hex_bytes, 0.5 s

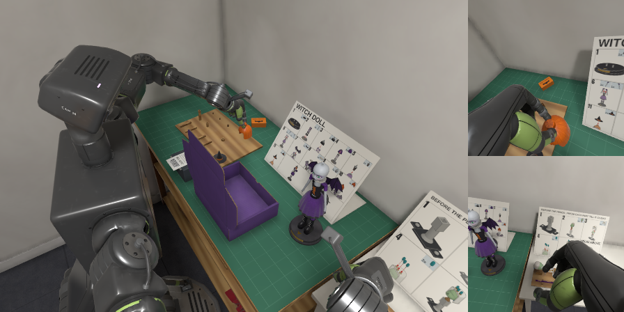R 232 610 305, -15 88 46, 94 -1 33, 17, tips 15 24 124, 16 69 126, 6 43 75, -10 40 66, -21 39 60. L 33 725 988, 32 95 -5, -19 1 -98, 6, tips 15 -30 124, 16 -58 125, 6 -45 63, -10 -42 56, -22 -42 51. Base. Camera 954, -1 68 74, 100 1 0

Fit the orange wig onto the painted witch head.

7FB8027FF800800800D3A800800800800800800800800800800800800800800800C4EC076868187FB7E2FFF800800800800800800800800800800800800800800800800800800
